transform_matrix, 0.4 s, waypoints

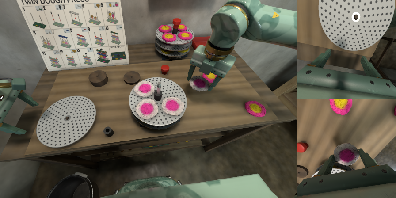R 476 -236 101, 0 0 -100, -70 -71 1, 74. L 423 379 69, 0 0 -100, -100 -1 0, 93. Base. Head -7 56. Camera 206 -9 429, 55 -7 -83, -12 -99 0
right matrix: 0.714 -0.700 -0.005 0.476 -0.700 -0.714 -0.003 -0.236 -0.001 0.006 -1.000 0.101; gripper: 0.074
left matrix: 0.010 -1.000 0.002 0.423 -1.000 -0.010 -0.002 0.379 0.002 -0.002 -1.000 0.069; gripper: 0.093
base: 0.000 0.000 0.000
head: -0.121 0.981

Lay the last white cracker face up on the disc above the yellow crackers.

right matrix: 0.714 -0.700 -0.005 0.477 -0.700 -0.714 0.001 -0.134 -0.005 0.003 -1.000 0.121; gripper: 0.072
left matrix: 0.012 -1.000 0.003 0.423 -1.000 -0.012 -0.001 0.379 0.001 -0.003 -1.000 0.069
